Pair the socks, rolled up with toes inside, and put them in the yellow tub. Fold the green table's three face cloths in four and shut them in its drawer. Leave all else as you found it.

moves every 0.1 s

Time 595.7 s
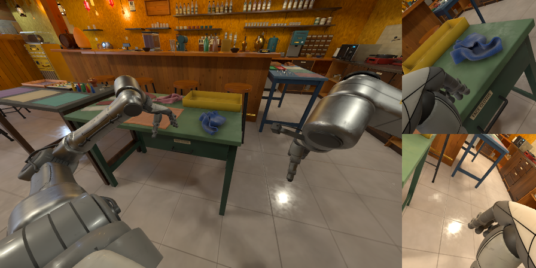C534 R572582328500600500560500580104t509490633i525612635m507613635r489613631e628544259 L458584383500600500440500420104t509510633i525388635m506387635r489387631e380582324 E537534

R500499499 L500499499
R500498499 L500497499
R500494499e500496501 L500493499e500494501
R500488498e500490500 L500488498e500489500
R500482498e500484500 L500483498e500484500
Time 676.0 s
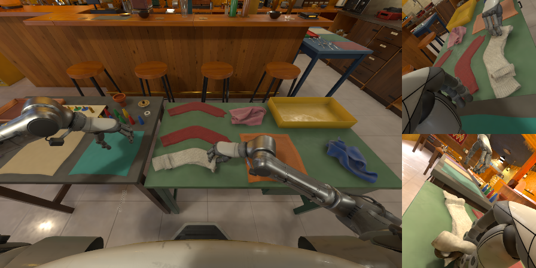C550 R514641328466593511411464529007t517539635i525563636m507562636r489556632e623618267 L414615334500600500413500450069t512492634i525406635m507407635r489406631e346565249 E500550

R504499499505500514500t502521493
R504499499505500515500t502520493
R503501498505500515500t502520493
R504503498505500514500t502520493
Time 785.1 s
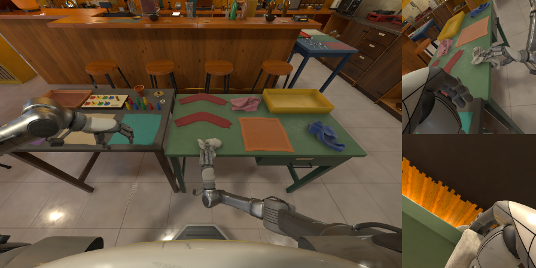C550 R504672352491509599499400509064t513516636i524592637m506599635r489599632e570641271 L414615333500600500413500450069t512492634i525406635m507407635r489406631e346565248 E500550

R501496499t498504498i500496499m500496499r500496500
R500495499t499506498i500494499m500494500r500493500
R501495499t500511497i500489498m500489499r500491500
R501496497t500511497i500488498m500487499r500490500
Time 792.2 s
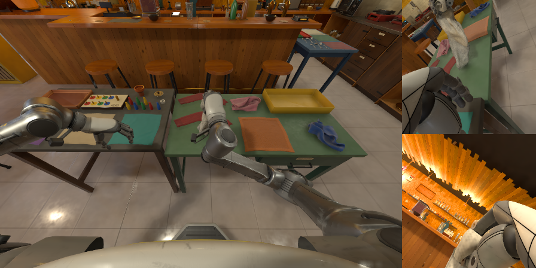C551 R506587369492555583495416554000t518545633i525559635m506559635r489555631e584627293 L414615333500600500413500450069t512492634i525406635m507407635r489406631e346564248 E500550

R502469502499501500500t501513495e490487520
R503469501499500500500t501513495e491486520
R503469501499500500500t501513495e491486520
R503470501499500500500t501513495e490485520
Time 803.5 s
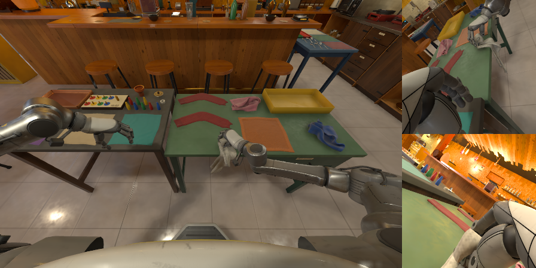C551 R528652366472586544454448572000t518545633i525559635m506559635r489555631e627602284 L414615333500600500413500450069t512492634i525406635m507407635r489406631e345565248 E500550

R490500512498493498500t501513495
R489500512498493498500t501513495
R489500512498493498500t501513495
R488499512498493498500t501513495
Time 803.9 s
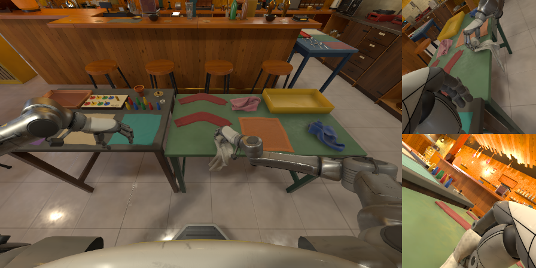C551 R523653371471588539445452568000t518545633i525559635m506559635r489555631e624598292 L414615333500600500413500450069t512492634i525406635m507407635r489406631e345565248 E500550

R487499512498493499500t501513495
R487499511498493499500t501513495
R487499510498493498500t501513495
R488499509498493498500t501513495
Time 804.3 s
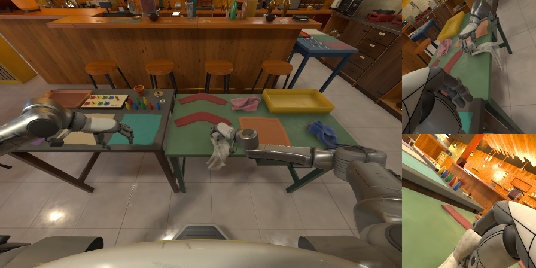C551 R517653376469589533437455564000t518545633i525559635m506559635r489555631e620594300 L414615333500600500413500450069t512492634i525406635m507407635r489406631e345565248 E500550

R490499507498494499500t501513495
R493499505498496499500t501513495
R495498503t501513495
R498498502500499500500t501513495
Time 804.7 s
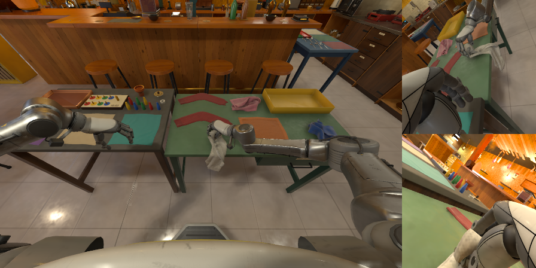C551 R514653378469591529433458561000t518545633i525559635m506559635r489555631e617591305 L414615333500600500413500450069t512492634i525406635m507407635r489406631e345564248 E500550

Rt501513495
Rt501513495
Rt501513495
Rt501513495
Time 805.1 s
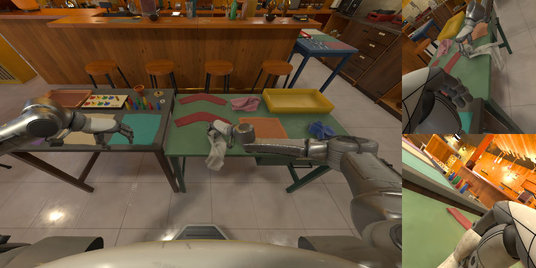C551 R514653379469591529433458560000t518545633i525559635m506559635r489555631e616591305 L414615333500600500413500450069t512492634i525406635m507407635r489406631e345564248 E500550

Rt501513495
Rt501513495
Rt501513495
Rt501513495
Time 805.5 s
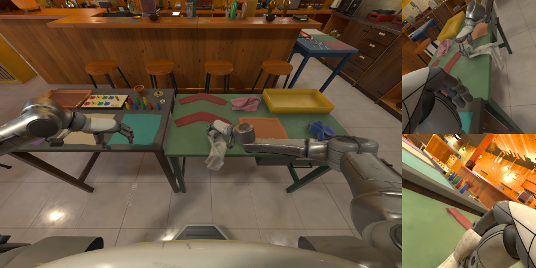C551 R514653379469591529433458560000t518545633i525559635m506559635r489555631e616591305 L414615333500600500413500450069t512492634i525406635m507407635r489406631e345564248 E500550

Rt501513495
Rt501513495
Rt501513495
Rt501513495
R500499499t501513495
R499500500500499500500t501513495
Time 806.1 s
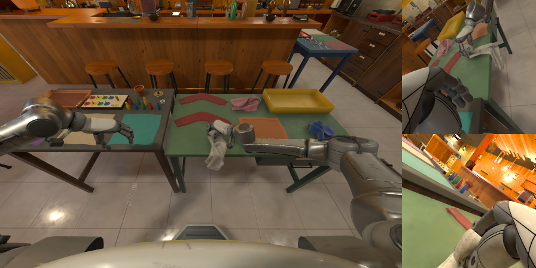C551 R513653379469591529433458561000t518545633i525559635m506559635r489555631e616591305 L414615333500600500413500450069t512492634i525406635m507407635r489406631e345564248 E500550

R497500502500498500500t501513495
R496500505500497500500t501513495
R494500506500495500500t501513495
R492500508500494500500t501513495
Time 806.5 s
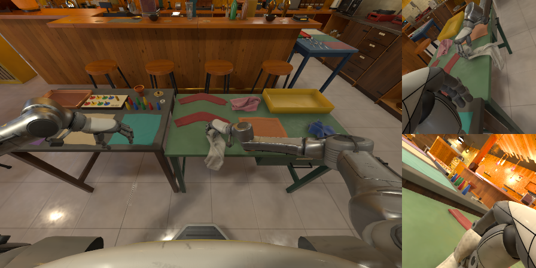C551 R511654380467591527430458557000t518545633i525559635m506559635r489555631e614592307 L414615333500600500413500450069t512492634i525406635m507407635r489406631e345564248 E500550

R490500509500494500500t501513495
R489500509500494500500t501513495
R489500508500493500500t501513495
R488500508500493500500t501513495
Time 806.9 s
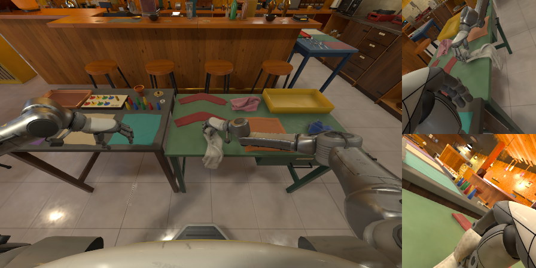C551 R507654384465591523425458551000t518545633i525559635m506559635r489555631e609592311 L414615333500600500413500450069t512492634i525406635m507407635r489406631e345564248 E500550

R488500508500494500500t501513495
R488500507500494500500t501513495
R488499507501495500500t501513495
R488499506501495500500t501513495
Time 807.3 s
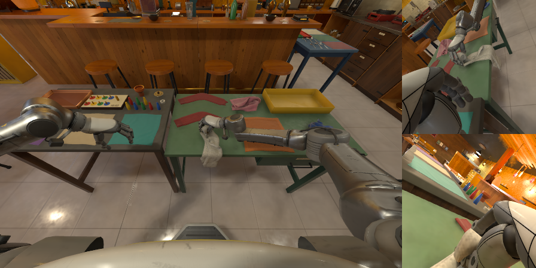C551 R501655388463591521421458544000t518545633i525559635m506559635r489555631e603592315 L414615333500600500413500450069t512492634i525406635m507407635r489406631e345564248 E500550

R488499506500495500500t501513495
R489499505500495500500t501513495
R490499504500496500500t501513495
R493499502500497500500t501513495
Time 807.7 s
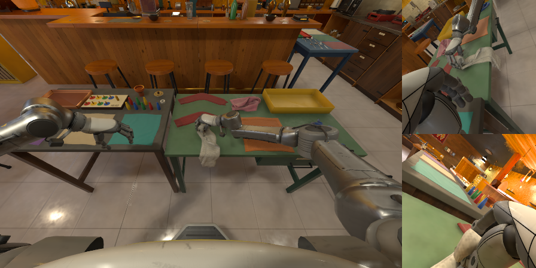C551 R496655390462591518418458538000t518545633i525559635m506559635r489555631e597592318 L414615333500600500413500450069t512492634i525406635m507407635r489406631e345564248 E500550

R495499501500498500500t501513495
R498499500t501513495
Rt501513495
Rt501513495
